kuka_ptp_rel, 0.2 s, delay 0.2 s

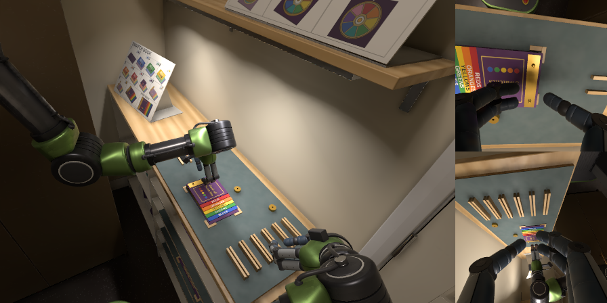R joints 15 10 104 -136 80 3, 560 -181 1053, -3 66 -75, -100 -5 0, 15, tips 0 -16 145, 12 16 147, -12 16 147. L joints -14 14 89 -46 -111 -86, 540 190 947, 2 7 -100, -6 100 7, 33, tips 0 25 131, 12 -24 132, -12 -24 132. Torso joints 735. Camera 263 -350 1527, 44 66 -61, 87 -48 11

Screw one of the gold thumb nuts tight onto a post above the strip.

L: GRIP(125.4)
L: SET_thumb({thumb_x 0.0, thumb_y 10.8, thumb_z -0.8})
L: SET_index({index_x 0.0, index_y -9.7, index_z -0.6})
L: SET_middle({middle_x 0.0, middle_y -9.7, middle_z -0.6})
